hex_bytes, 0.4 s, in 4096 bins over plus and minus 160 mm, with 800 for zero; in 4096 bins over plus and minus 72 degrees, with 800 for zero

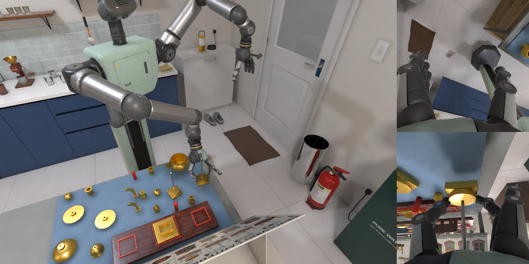R -7 821 660, 17 87 -47, 94 0 33, 46, tips 0 -33 145, 23 87 141, 0 30 146, -23 87 141. L 231 479 1099, 0 100 0, -68 0 -73, 126, tips 0 76 145, 23 -74 147, 0 -74 147, -23 -74 147. Base. Camera 906, -2 63 78, 100 3 0

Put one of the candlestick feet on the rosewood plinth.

7EB8057F3800800800BFD800800800800800800800800800800800800800800800800800800000800800800800800800800800800800800800800800800
